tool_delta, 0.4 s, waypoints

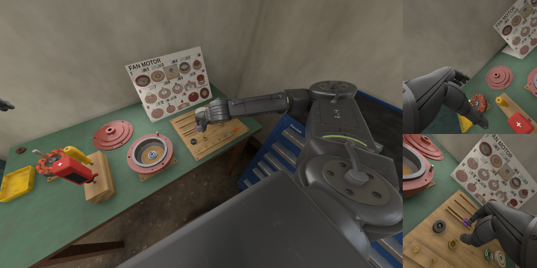R -1 484 398, 0 100 0, -54 0 84, 12, tips 13 22 105, 13 56 105, 5 37 62, -8 33 55, -18 33 49. L -445 218 202, 0 100 0, 46 0 -89, 81, tips 13 10 103, 18 -89 104, 3 -90 105, -11 -90 102, -24 -88 86. Base. Camera 569, 0 80 60, 100 0 0

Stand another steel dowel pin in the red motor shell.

R396440528500500500501t500500500i500501500m500500500r500500500l501500500 L500500500 B500500500
